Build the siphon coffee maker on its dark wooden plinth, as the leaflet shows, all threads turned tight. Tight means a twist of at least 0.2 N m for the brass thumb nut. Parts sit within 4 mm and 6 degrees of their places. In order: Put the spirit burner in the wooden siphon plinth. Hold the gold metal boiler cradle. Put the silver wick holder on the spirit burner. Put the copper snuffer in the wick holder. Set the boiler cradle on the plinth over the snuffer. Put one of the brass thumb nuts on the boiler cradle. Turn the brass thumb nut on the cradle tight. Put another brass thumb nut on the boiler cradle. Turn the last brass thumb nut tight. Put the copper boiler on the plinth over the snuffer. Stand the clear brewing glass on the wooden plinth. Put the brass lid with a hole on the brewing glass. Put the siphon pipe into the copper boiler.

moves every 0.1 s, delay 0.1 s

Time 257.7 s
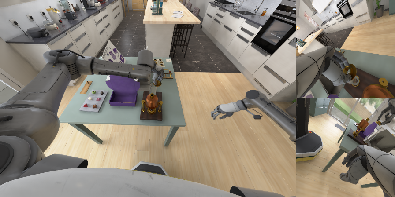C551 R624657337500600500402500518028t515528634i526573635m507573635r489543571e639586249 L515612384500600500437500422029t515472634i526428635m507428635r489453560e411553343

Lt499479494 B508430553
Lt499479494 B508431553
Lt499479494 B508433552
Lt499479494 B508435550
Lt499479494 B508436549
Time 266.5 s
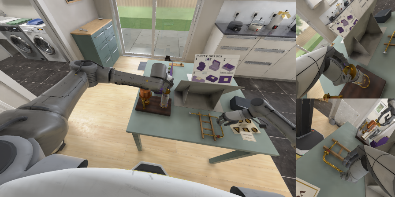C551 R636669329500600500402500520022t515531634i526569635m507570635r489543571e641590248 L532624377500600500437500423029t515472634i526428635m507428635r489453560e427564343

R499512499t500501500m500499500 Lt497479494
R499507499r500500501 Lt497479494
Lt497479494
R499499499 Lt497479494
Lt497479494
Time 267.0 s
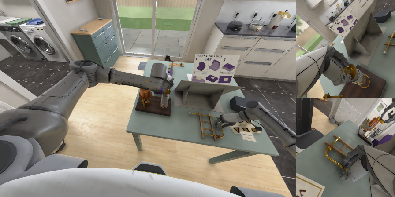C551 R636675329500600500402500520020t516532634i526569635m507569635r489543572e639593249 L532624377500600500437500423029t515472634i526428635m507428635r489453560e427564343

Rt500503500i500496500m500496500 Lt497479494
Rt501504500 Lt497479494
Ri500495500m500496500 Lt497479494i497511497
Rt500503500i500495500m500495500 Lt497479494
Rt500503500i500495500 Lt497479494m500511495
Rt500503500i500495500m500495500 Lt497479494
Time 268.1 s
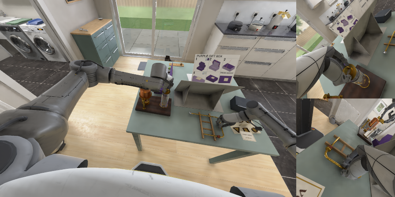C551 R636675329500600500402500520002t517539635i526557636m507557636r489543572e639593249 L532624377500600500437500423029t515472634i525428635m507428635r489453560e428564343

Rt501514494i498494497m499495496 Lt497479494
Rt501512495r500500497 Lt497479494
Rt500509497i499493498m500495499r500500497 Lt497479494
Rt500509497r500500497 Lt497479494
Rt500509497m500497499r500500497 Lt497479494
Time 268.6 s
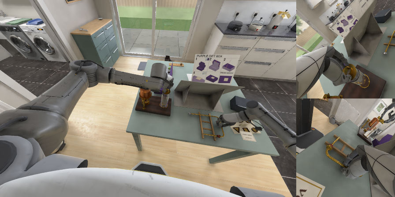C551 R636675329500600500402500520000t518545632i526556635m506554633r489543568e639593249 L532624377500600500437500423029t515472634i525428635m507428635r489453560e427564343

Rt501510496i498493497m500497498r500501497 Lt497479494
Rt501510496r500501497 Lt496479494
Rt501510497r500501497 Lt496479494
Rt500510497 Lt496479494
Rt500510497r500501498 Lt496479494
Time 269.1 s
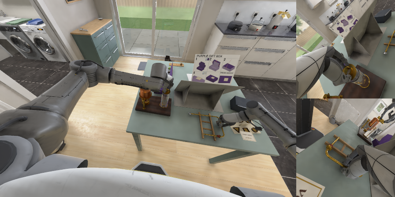C551 R636675329500600500402500520000t518545633i526555635m507552633r489545563e639593249 L532624377500600500437500423029t515472634i525428635m507428635r489453560e427564343

R498492499t501510497 Lt496479494m500510497
R496483500t501510497r500501499 Lt496479494
R492470500t501510496i498493498r500501499 Lt496479494
R488460501t501510496m499497499e511480494 Lt496479494m500511496
R484453502t501510496i498492497 Lt496480494m500510496
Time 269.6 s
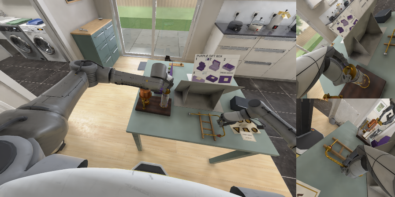C551 R635669329500600500402500520000t518546633i526555635m507553633r489546560e641590247 L532624377500600500437500423029t515472634i525428635m508427635r489453560e427564343

R479451503t501510496 Lt495486496i499507498m499507497
R475453504t501510496m500496498 Lt495486496
R471456505t501510496 Lt495485496
R467459506t501510496 Lt495485496m500507498
R463462506t501510496 Lt495485496
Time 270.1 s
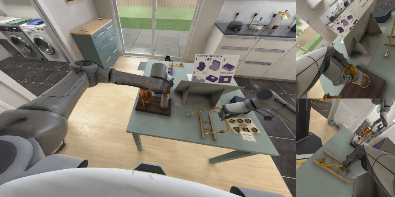C551 R624645331501600500402501520000t518546633i526554635m506552633r489546560e647579244 L532624377500600500437500423029t515473634i525428635m507428635r489453560e427564343

R461467506t501510496 Lt495485496
R460473506t501510496 Lt495485496
R461478506t501510496 Lt495485496
R463482507t501510496 Lt495485496
R465485506t501510497 Lt495485496
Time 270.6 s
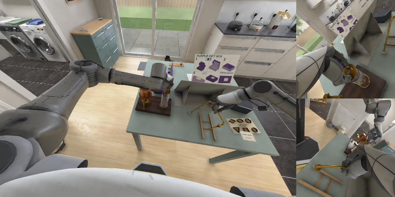C551 R604629335501600500402501520000t518546633i526554635m506552633r489546560e647576248 L532624377500600500437500423030t515473634i525428635m507428635r489453560e428564343

R467487505t501510497 Lt495485496
R471484504t501510496 Lt495485496
R477479503t501510496 Lt495485496
R483474502t501510496e500491511 Lt495485496
R487472501t501510496 Lt495485496
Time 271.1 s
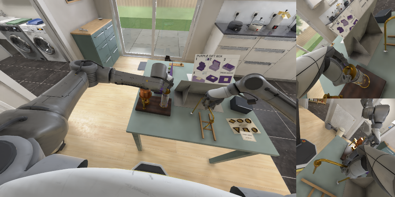C551 R589621338501600500402501520000t518546633i526554635m506552633r489546560e645576255 L532624377500600500437500423030t515473634i525428635m507428635r489453560e428564343

R491474500t501510496 Lt494485496
R493479500t501510496 Lt494485496
R495486500t501510496 Lt494485496
Rt501510496 Lt494485496
Rt501510496 Lt494485496
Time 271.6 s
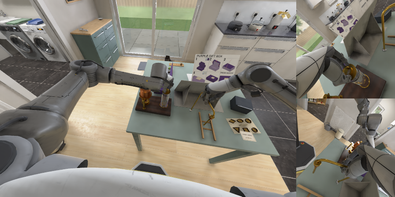C551 R584610339500600500402500520000t518546633i526554635m506552633r489546560e646571259 L533624377500600500437500423030t515473634i525428635m507428635r489453560e428564343

Rt501510496 Lt494485496
Rt501510496 Lt494485496
Rt501510496 Lt494485496
Rt501510496 Lt494485496
R499499498t501510496 Lt494485496
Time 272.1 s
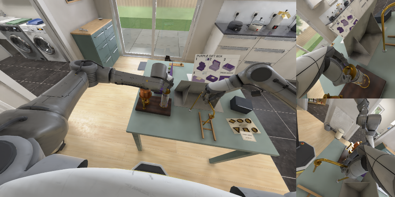C551 R584610339500600500402500520000t518546633i526554635m506552633r489546560e646571259 L532624377500600500437500423030t515473634i525428635m507428635r489453560e428564343

Rt501510496 Lt494485496
Rt501510496 Lt494485496
Rt501510496 Lt494485496
Rt501510496 Lt494485496
Rt501510496 L499500499t494485496
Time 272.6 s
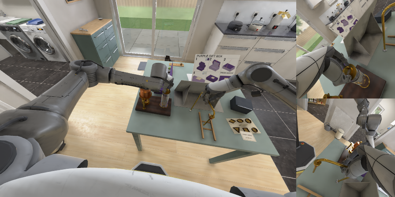C551 R584610339500600500402500520000t518546633i526554635m506552633r489546560e646571259 L532624377500600500437500423030t515473634i525428635m507428635r489453560e428564343

Rt501510496 L499504498499500499500t494485496e501500500
Rt501510497 L500508498t494485496
Rt501510497 L499509499t494485496
Rt501510496 L499510498t494485496
Rt501510496 L499508499t494485496
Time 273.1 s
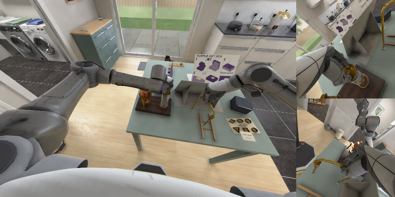C551 R584610339500600500402500520000t518546633i526554635m506552633r489546560e646571259 L533627376501600499437499423030t515473634i525428635m507428635r489453560e428566343

Rt501510496 L499506499t494485496
Rt501510496 Lt494485496
Rt501510496 Lt494485496
Rt501510496 Lt494484495i500507498
Rt501510496 L499500499t494484495
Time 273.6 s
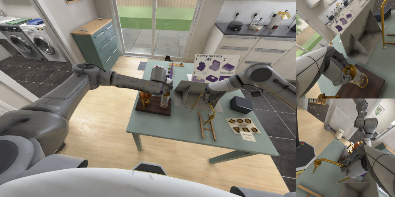C551 R584610339500600500402500520000t518546633i526554635m506552633r489546560e646571259 L533630376501600499437499423030t515473634i525428635m507428635r489453560e428568342

Rt501510496 Lt496489497i500504499m500505498
Rt501510496 Lt499498500i499501500m500501500
Rt501510496 Lt500500501i499499500m500499500
Rt501510496 Lt500501500i499499500
Rt501510496 Li500499500m500499500
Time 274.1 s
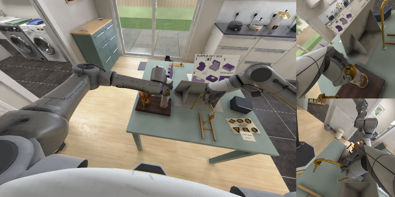C551 R584610339500600500402500520000t518546633i526554635m506552633r489546560e646571259 L533630376501600499437500423032t514475634i525427635m507427635r489453560e428568342

Rt501510496 Lt500501500i500499500m500499500
Rt501510496 Lt500503500i500496500m500496500
Rt501510496 Lt499504500i500494500m500493500r500502504
Rt501510496 Lt500503500m500492500r500501506
Rt501510496 Lt500501500m499494500r500501506
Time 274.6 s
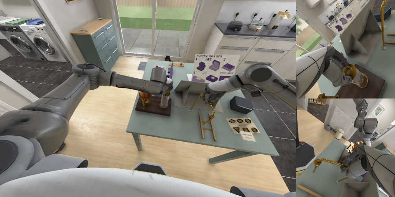C551 R584610339500600500402500520000t518546633i526554635m506552633r489546560e646571259 L533630376501600499437499423039t514478634i525423635m507423635r489454561e428568342

R498497499t501510496 L499496499r500501506
R498492499t501510497 L499488499t500499500m500501500
R497488500501502500500t501510497 L494478499m500503500r500501503
R494487501501505500500t501510496 L482471499r500501502
R490487503500508500500t501510496 L468469500
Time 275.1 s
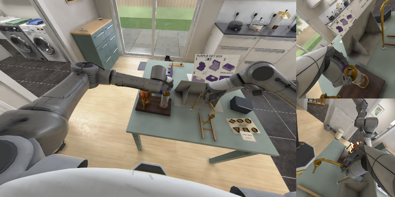C551 R584608339500600500402500521000t518546633i526554635m506552633r489546560e646570259 L532626376501600499437500423043t514478634i525420635m507419635r489456570e427565342

R486486506500510500500t501510496 L455472501e460475495
R483485508500512500500t501510496 L447477502
R480484510500515500500t501510496 L444483502
R478483511501517500500t501510496 L443488501500500501500
R477482512501518500500t501510496 L442493500
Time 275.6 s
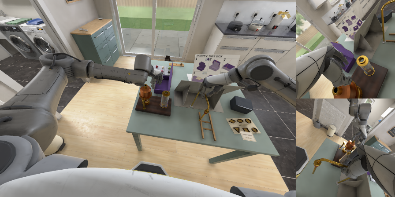C551 R577601343500600500408500540000t518546633i526554635m506552633r489546560e646569262 L510613377501600499437500423042t514478634i525420635m507420635r489457571e406554339

R476482513501518500500t501510496 L441497501e455485476
R474482513501519500500t501510496 L441501501e459485475
R474482513501519500500t501510496 L443506501
R474482513501519500500t501510496 L447512501
R475482514501519500500t501510496 L455515501
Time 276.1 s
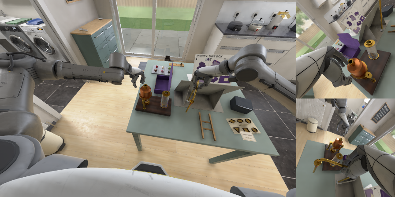C551 R565592350500600500427500569000t518546633i526554635m506552633r489546560e641569273 L480612378501600500437500423042t514478634i525420635m507420635r489457571e382548325

R475483513500519500500t501510496 L470515500
R475483513500519501500t501510496 L484512499
R475483513501519500500t501510496 L494507499500500501500
R475484513501519500500t501510496
R475484513501518500500t501510496
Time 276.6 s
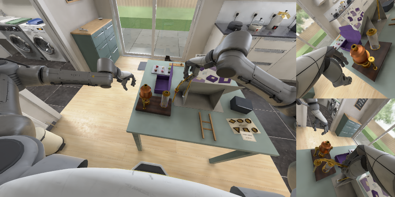C551 R552583358500600500456500590000t518546633i526554635m506552633r489546560e631568290 L466619379500600499437500423042t514478634i525420635m507420635r489457571e374548317

R475484513500518500500t501510497
R474484513500519500500t501510497
R474484513501519500500t501510496
R474485514501519499500t501510496e466482530
R474485514500519499500t501510496e470469527
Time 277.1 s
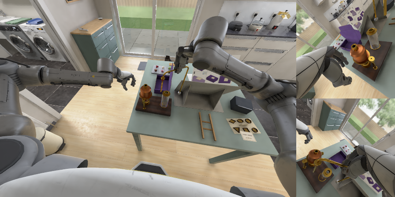C551 R538576366499600500489500599000t518546633i526554635m506552633r489546560e615564307 L466619379500600499437499423042t514478634i525420635m507420635r489457571e374548317

R474486513500519500500t501510496e473461523
R475487513501518500500t501510496e472461520
R477489512501517500500t501510496e471463518
R479491511501515500500t501510496e472469514 Le502502502
R481494510500513500500t501510496e475473511
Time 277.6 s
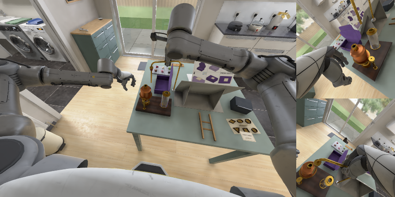C551 R525570374500600500523500597000t518546633i526554635m506552633r489546560e600546319 L466620379500600499437499423042t514478634i525420635m507420635r489457571e374549317

R485497508500511500500t501510496e478477508
R489501506501509500500t501510496e482486506
R493503503501507501500t501510496e487491504 L501498498
R497504501501505501500t501510496e493494502
R500504499500503500500t501510496e496495501
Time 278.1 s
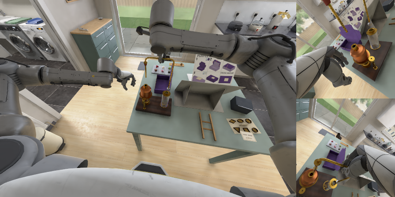C551 R517569379500600500541500591000t518546633i526554635m506552633r489546560e589534323 L466619379500600499437499423042t514478634i525420635m507420635r489457571e374548317

Rt501510496
Rt501510496
Rt501510496
Rt501510496
Rt501510497
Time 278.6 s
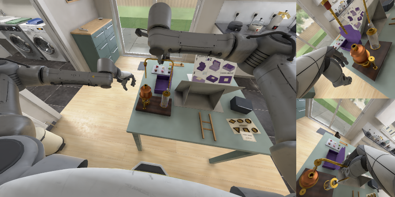C551 R517571379500600500544500590000t518546633i526554635m506552633r489546560e588533323 L466619379500600499437499423042t514478634i525420635m507420635r489457571e374548317

Rt501510497
R502499499t501510496 L502499499
R503499498t501510496 L503499498
Rt501510496
Rt501510496
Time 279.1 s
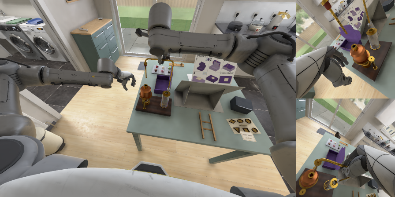C551 R517571379500600500544500590000t518546633i526554635m506552633r489546560e589533323 L467619379500600499437499423042t514478634i525420635m507420635r489457571e374549317

Rt501510496
Rt501510496
Rt501510496
Rt501510496
Rt501510496
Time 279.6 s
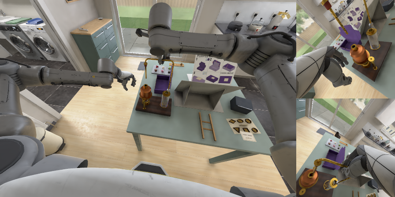C551 R517571379500600500544500590000t518546633i526554635m506552633r489546560e589533323 L467619378500600499437499423042t514478634i525420635m507420635r489457571e374549317

Rt501510496
Rt501510496
Rt501510496
Rt501510496
Rt501510496
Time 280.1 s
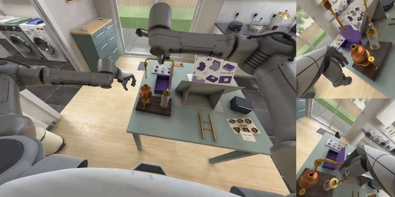C551 R517571379500600500544500590000t518546633i526554635m506552633r489546560e589533323 L467619378500600499437499423042t514478634i525420635m507420635r489457571e374549317

Rt501510496
Rt501510496
Rt501510496
Rt501510496
Rt501510496
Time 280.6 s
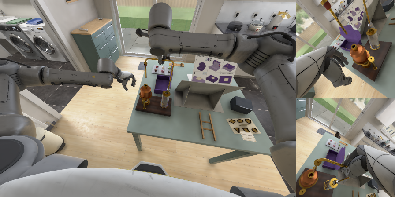C551 R517571379500600500544500590000t518546633i526554635m506552633r489546560e589533323 L467619378500600499437499423042t514478634i525420635m507420635r489457571e374549317

Rt501510497
Rt501510497
R501499499t501510496
R500501500501501500500t501510496e499497500
R500503500t501510496e498494500
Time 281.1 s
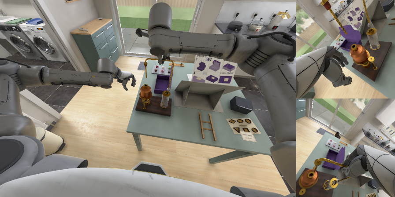C551 R517571379500600500544500590000t518546633i526554635m506552633r489546560e589533323 L467619378500600499437499423042t514478634i525420635m507420635r489457571e374549317

R499503498t501510496e498493500
R498503496t501510496e498494500 L501498499
R498503498500501501500t501510496
R500504501t501510496
R500504501t501510496
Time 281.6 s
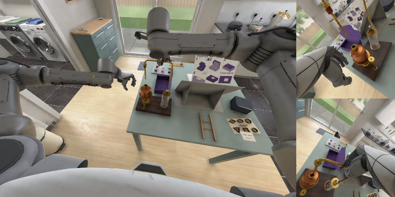C551 R516573379500600501545499589000t518546633i526554635m506552633r489546560e588530323 L467619379500600499437499423042t514478634i525420635m507420635r489457571e374549318

R499505499t501510496
R500508498t501510496
R501512498t501510496
R501514499t501510496
R501513499t501510496
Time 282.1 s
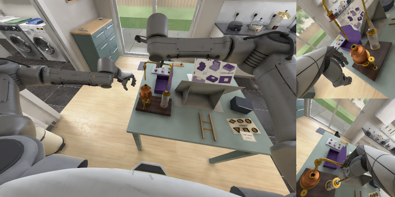C551 R515578379500600501545500589000t518546633i526554635m506552633r489546560e588533323 L467619379500600499437499423042t514478634i525420635m507420635r489457571e374548318

R501508498t501510496
Rt501510496
R500498498t501510496
Rt501510496
Rt501510496
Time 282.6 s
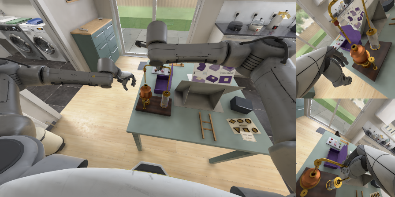C551 R515582379500600501545500589000t518546633i526554635m506552633r489546560e588536323 L467619379500600499437499423042t514478634i525420635m507420635r489457571e374548318

Rt501510497
R502501499t501510497
R502505498t501510496
R502509498t501510496
R501510498t501510496
